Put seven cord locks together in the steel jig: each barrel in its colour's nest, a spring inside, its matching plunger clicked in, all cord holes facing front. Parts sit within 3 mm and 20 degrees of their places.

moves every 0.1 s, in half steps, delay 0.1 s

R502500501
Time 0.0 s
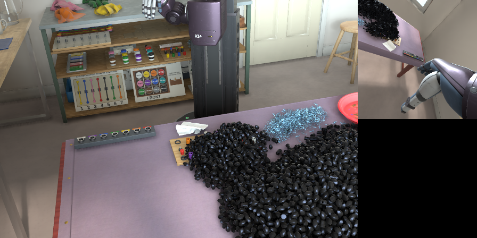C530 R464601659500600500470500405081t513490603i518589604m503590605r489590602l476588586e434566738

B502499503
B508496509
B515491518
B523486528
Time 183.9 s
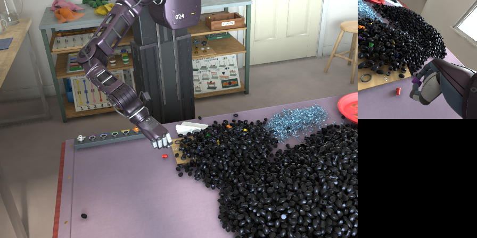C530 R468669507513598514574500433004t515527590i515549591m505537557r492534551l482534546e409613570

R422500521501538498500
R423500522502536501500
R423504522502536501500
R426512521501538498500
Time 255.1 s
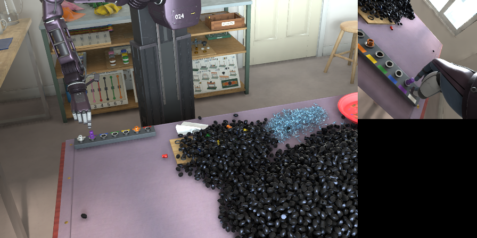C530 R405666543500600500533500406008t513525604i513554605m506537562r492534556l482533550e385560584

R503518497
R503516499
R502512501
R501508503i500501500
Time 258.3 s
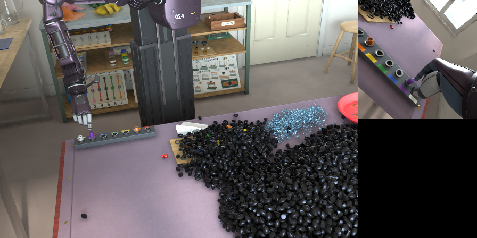C530 R405667542500600500533500406009t513524604i513554605m506537562r492534556l482533550e385561583

hold
hold
hold
hold
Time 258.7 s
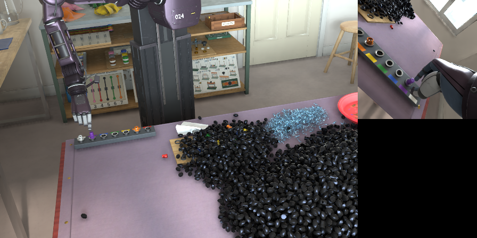C530 R406667542500600500533500406009t513524604i513554605m506537562r492534556l482533550e385561583

hold
hold
hold
hold
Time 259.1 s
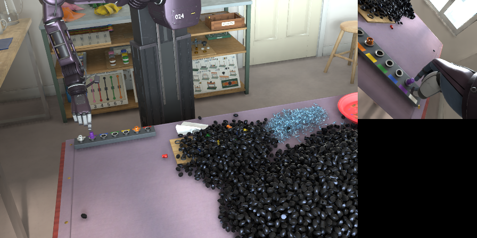C530 R405667542500600500533500406009t513524604i513554605m506537562r492534556l482533550e385561583

hold
hold
hold
hold
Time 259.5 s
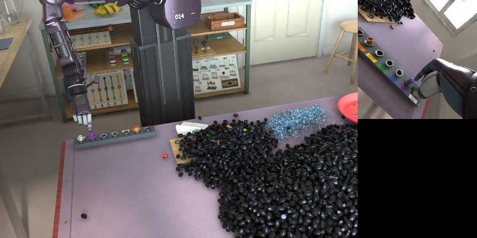C530 R406667542500600500533500406009t513524604i513554605m506537562r492534556l482533550e385561583

hold
hold
hold
hold
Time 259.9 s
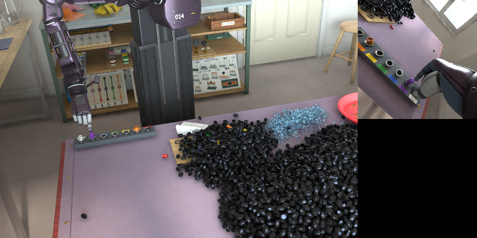C530 R406667542500600500533500406009t513524604i513554605m506537562r492534556l482533550e385561583

hold
hold
hold
hold
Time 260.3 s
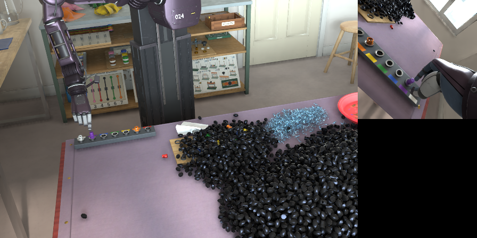C530 R405667542500600500533500406009t513524604i513554605m506537562r492534556l482533550e385561583

hold
hold
hold
hold
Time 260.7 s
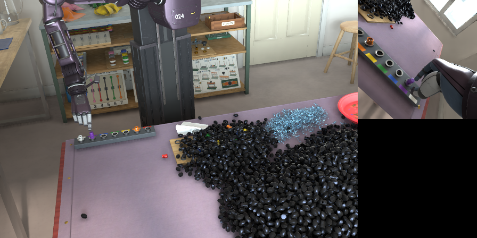C530 R405667542500600500533500406009t513524604i513554605m506537562r492534556l482533550e385561583

hold
hold
hold
hold
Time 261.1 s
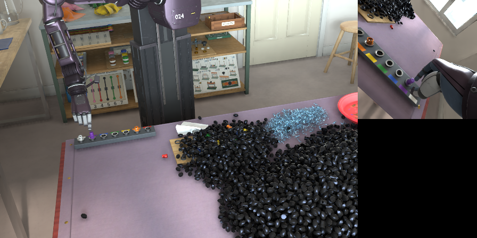C530 R405667542500600500533500406009t513524604i513554605m506537562r492534556l482533550e385561583

hold
hold
R504488502
R506480501
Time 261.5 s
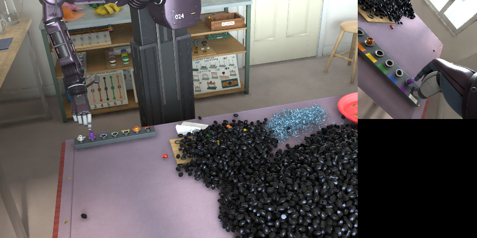C530 R406667543500600500533500406009t513524604i513554605m506537562r492534556l482533550e385560584

R525484493500496500500t500501500i500498500m500500499r500500499l501500500
R549494486500490500500t500499500i500499500m499500500r499500500
R570500478500488500500t500501500i500498500m500500499r500500499
R584500475500486500500t500499500i500499500m500500501r500500501
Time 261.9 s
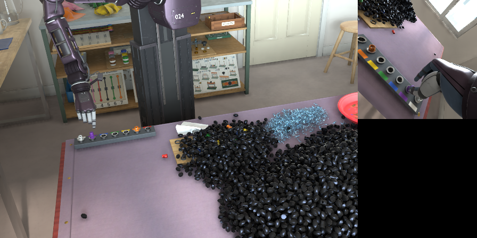C530 R415665539500600500539500408008t513525604i513553605m505537562r492534555l482533550e387560581

R595500471499484502500t500501500i500498500m500500499r500500499
R604500470500482500500i500501500m500500501r500500501
R607500469500482500500i500501500
R607498467498480499500
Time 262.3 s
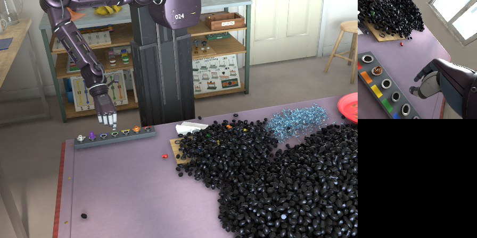C530 R433665534500600500549500413007t513525604i513553605m505537562r492534556l482533550e390566574

R605498467498480499500
R607498467500482500500
R605500467500482500500
R605498468500480500500
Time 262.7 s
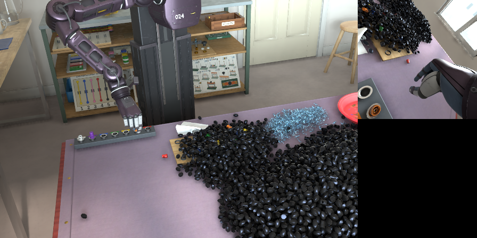C530 R454665527500600500559500419007t513525604i513553605m505537563r492534556l482533550e393581571

R607498469500480500500
R605498468499480502500
R604500470497482501500
R599502471498482499500
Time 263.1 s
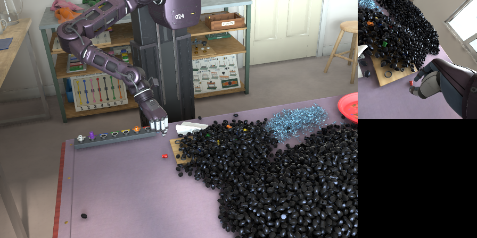C530 R475665520499600500570501428007t513525604i513553605m505537563r492534556l482533550e403597565

R592506474498484499500
R577512478500486500500
R552524485500490500500
R532534492498494499500
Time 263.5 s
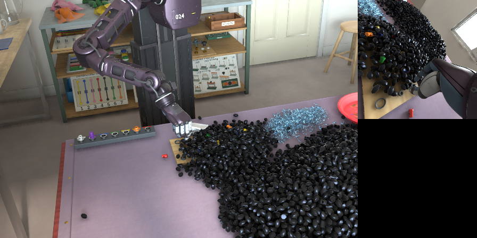C530 R491668515499600500576501436007t513525604i513553605m505537563r492534556l482533550e415607560

R523532497
R524524499
R525512502500500500500
R523504503
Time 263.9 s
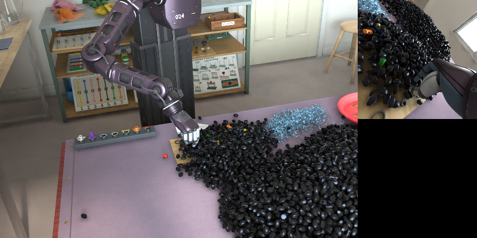C530 R496673515500600500577500437007t513525604i513553605m505537563r492534556l482533550e420611559

R518500503
R516500503
R516500503
R518500503
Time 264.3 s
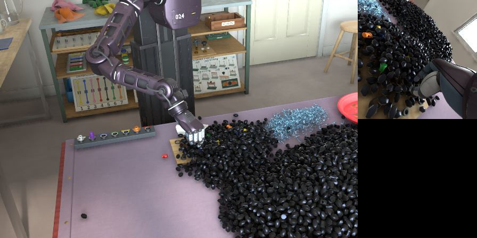C530 R499673515500600500577500436007t513525604i513553605m505537563r492534556l482533550e423613559

R518500503
R516498503
R510496498
R503494493
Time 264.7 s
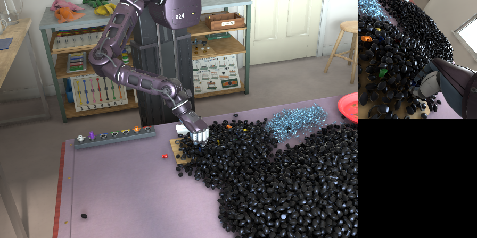C530 R502673515500600500577500436007t513525604i513553605m505537563r492534556l482533550e425614558

R500492489
R498492488
R499494493
hold
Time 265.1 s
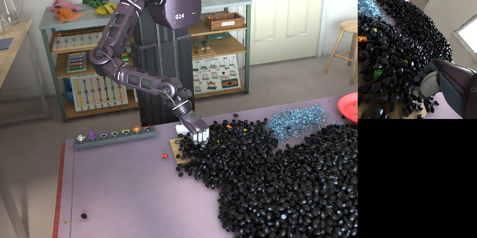C530 R502672513500600500577500436007t513525604i513553605m505537563r492534556l482533550e426613557

hold
R501498503
hold
hold
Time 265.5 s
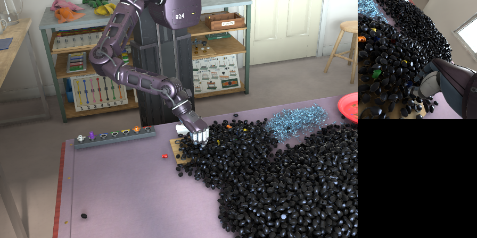C530 R502672513500600500577500436007t513525604i513553605m505537563r492534556l482533550e426613557

hold
hold
hold
hold
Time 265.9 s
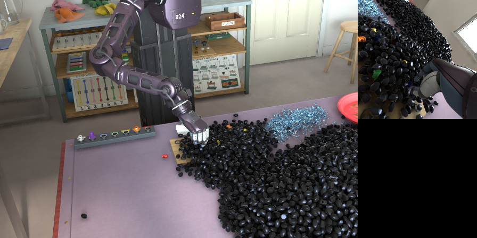C530 R502672513500600500577500436007t513525604i513553605m505537563r492534556l482533550e426613557

hold
hold
hold
hold
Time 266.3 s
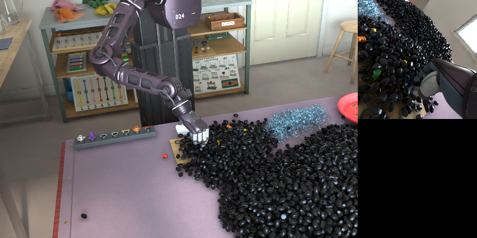C530 R502672513500600500577500436007t513525604i513553605m505537563r492534556l482533550e426613557

hold
hold
hold
hold
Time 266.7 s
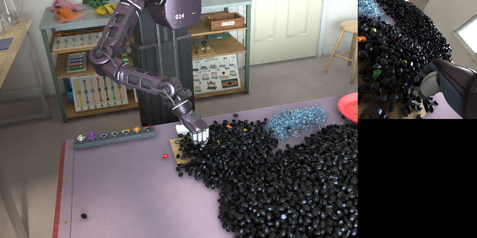C530 R502672513500600500577500436007t513525604i513553605m505537563r492534556l482533550e426613557

hold
hold
hold
hold
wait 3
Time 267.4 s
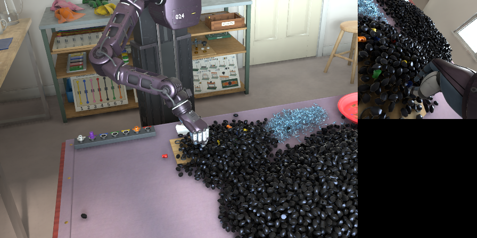C530 R502672513500600500577500436007t513525604i513553605m505537563r492534556l482533550e426613557

R504502502497512507500e510504498
R507506503492524514500
R509506504490530518500
R507506503490532519500
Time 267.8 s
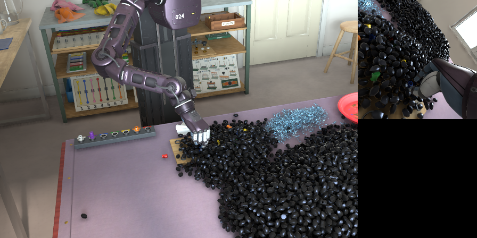C530 R502673513490599496566504425007t513525604i513553605m505537563r492534556l482533550e429615558

R507506503488532519500
R507506503488530517500
R506508502493518512500
R502508501498508506500
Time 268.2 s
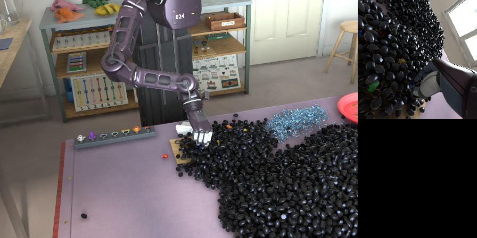C530 R503674513480598493552504415007t512525604i513553605m505537563r492534556l482533550e436620558

R500508500
R501508503
R501510503
R502510501
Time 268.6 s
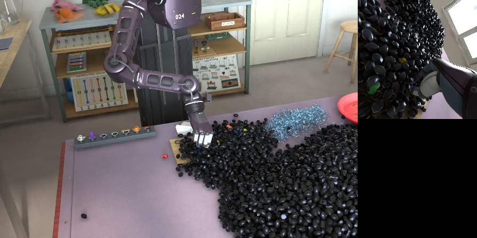C530 R503676513480598493552505414007t512525604i513553605m505537563r492534556l482533550e437620559

hold
hold
hold
Rt500500501
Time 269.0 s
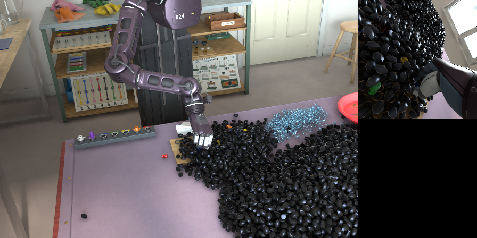C530 R503677513480598493552505415007t512526604i513553605m505537563r492534556l482533550e437621559

Ri499501500
R499500502
R498500504
Rt501500500
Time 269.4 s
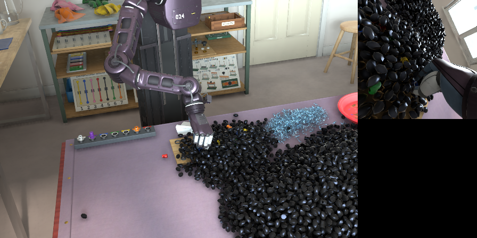C530 R503677513480598493552505415007t512526605i513553605m505537563r492534556l482533550e437621559

hold
hold
R496500498501500487500
R493500497504498476500t500499500
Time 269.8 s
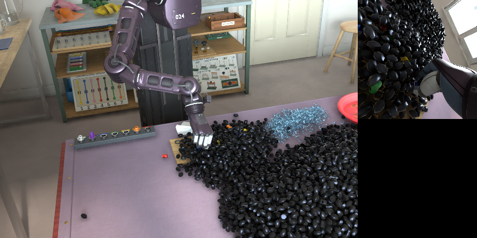C530 R503677513485599494552503415006t513526605i513553605m505537563r492534556l482533550e436621559

R493500497502498479500
hold
Rt500498499
Ri500499500
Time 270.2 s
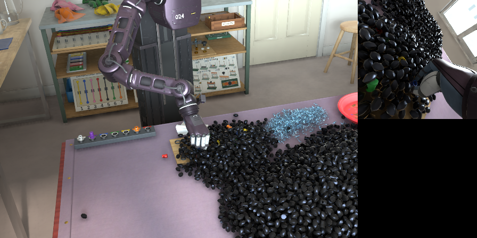C530 R502677512491599494553500415007t513526605i513553605m505537563r492534556l482533550e432620560

Rt500505500i501495500
Rt500503500
Rt500503500i501495500
Ri500497499m500500499r500500499
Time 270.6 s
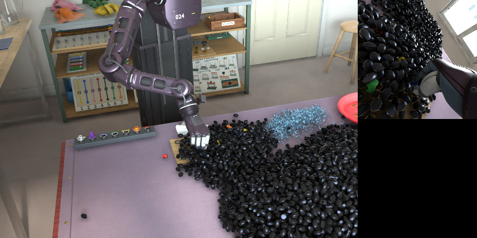C530 R502677512491599494553500415004t513527604i513550606m505537563r492534556l482533550e432620560

Ri500497499m500500498
Rt500503500i500497499r500500498l500500499
hold
hold
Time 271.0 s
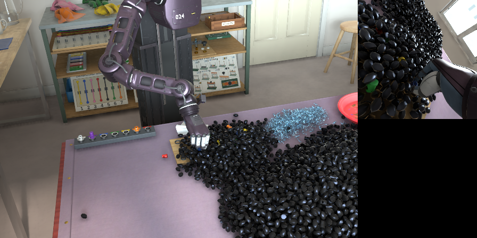C530 R502677512491599494553500415004t513527605i513550606m505537561r492534554l482533549e432620560

hold
hold
hold
hold
hold
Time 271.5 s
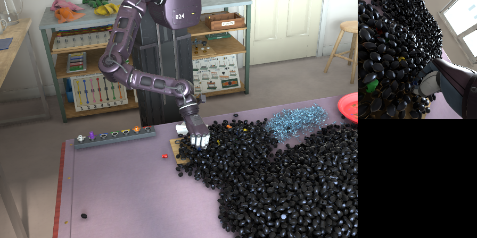C530 R502677512491599494553500415004t512527605i513550606m505537561r492534554l482533549e432620560

hold
hold
hold
hold
hold
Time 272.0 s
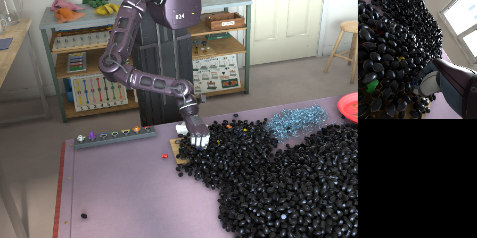C530 R502677512491599494553500415004t512527605i513550606m505537561r492534554l482533549e432620560

hold
hold
hold
hold
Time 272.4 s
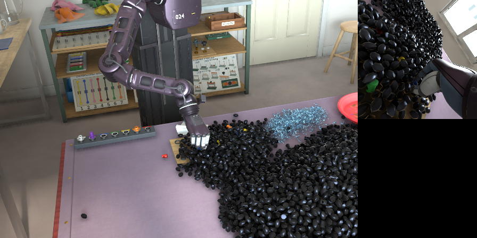C530 R502677512491599494553500415004t512527605i513550606m505537561r492534554l482533549e432620560

hold
hold
hold
hold
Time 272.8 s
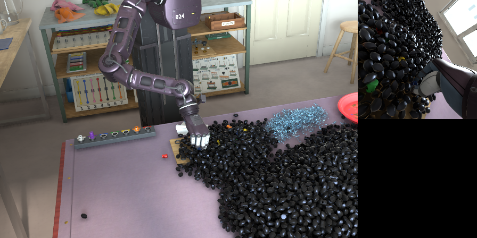C530 R502677512491599494553500415004t512527605i513550606m505537561r492534554l482533549e432620560

hold
hold
hold
hold
hold
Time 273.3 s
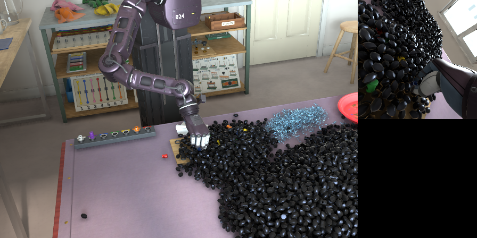C530 R502677512491599494553500415004t512527605i513550606m505537561r492534554l482533549e432620560

R501496503
R501494503
R502490501
R502484501
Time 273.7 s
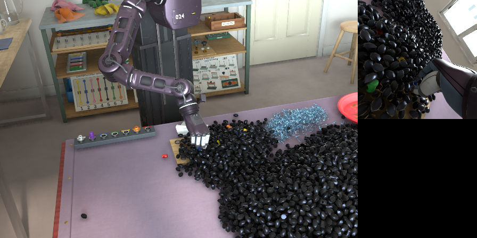C530 R502676512491599494553500415004t512527605i513550606m505537561r492534554l482533549e432620560

R499478502
R499474502
R497464501500502500500
R492458503
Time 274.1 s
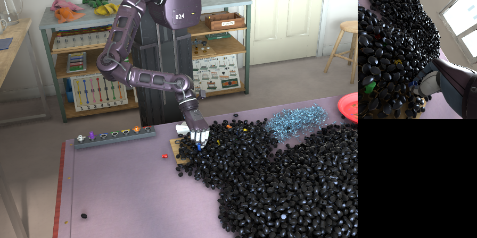C530 R502671512491599494552499415004t512527605i513550606m505537561r492534554l482533549e431618559

R470460513500504500500
R445468522500506500500e441468505
R421480527501508498500
R408492533501508498500
